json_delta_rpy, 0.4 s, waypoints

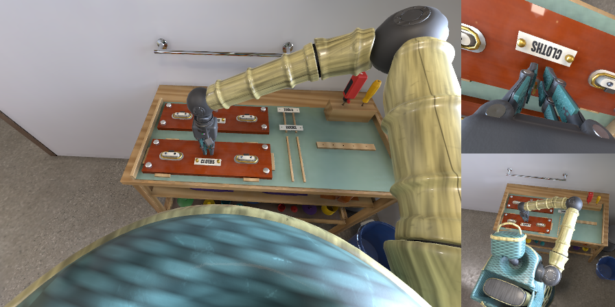R 560 207 57, 0 0 -100, -18 98 -1, 14. Base. Camera 120 16 699, 55 13 -82, 22 -97 0

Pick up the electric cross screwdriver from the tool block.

{"arm": {"position": {"x": 0.2, "y": -0.1, "z": 13.4}, "rotation": {"roll": 0.1, "pitch": 0.0, "yaw": -0.1}}, "base": {"forward": 0.1, "left": 0.0, "turn_left": 0.0}}
